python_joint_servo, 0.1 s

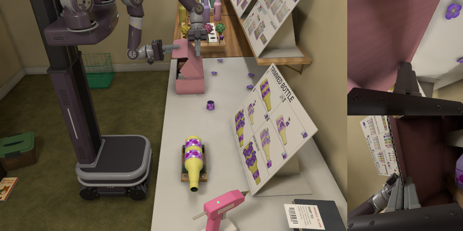R joints -48 69 46 80 48 -104 -79, 446 -2 192, 100 3 7, 7 0 -100, 6. L joints -7 55 48 35 46 47 -115, 550 9 150, 2 -54 -84, 100 3 1, 0. Torso joints 826. Base. Camera 529 -1417 777, -7 82 -57, 100 5 -5
right.servo_j([-0.839, 1.206, 0.799, 1.396, 0.843, -1.819, -1.378])
right.gripper.move(0.006)
left.servo_j([-0.125, 0.954, 0.829, 0.608, 0.805, 0.824, -1.999])
left.gripper.move(0.000)
torso.move(0.826)
base.move(0.000, 0.000, 0.000)

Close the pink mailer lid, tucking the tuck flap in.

right.servo_j([-0.863, 1.052, 0.819, 1.558, 0.834, -1.656, -1.365])
right.gripper.move(0.000)
left.servo_j([-0.127, 0.937, 0.857, 0.623, 0.817, 0.808, -2.015])
